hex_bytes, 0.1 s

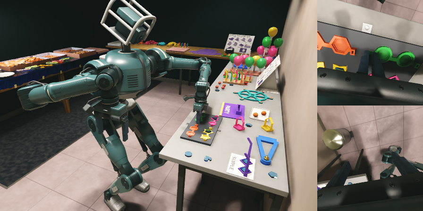R -166 430 674, 0 100 0, -90 0 44, 100. L 237 611 1109, 0 100 -1, 43 1 90, 9. Base. Camera 1349, 0 42 91, 100 -1 0

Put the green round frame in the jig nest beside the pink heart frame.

80080080080080080017E800800800800800800FFF800800800
